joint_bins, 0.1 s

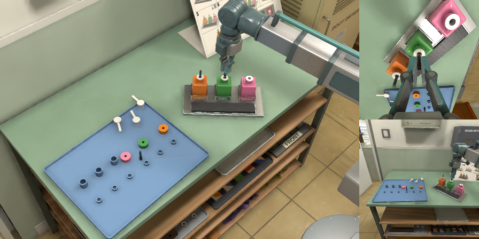R joints -12 96 87 87 0 -96 -77, 665 133 144, 0 0 -100, -100 1 0, 6. Torso joints 612. Base. Camera -8 992 1184, 46 -44 -77, -68 -73 1

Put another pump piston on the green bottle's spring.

128 128 128 128 128 128 128 9 128 128 128 128
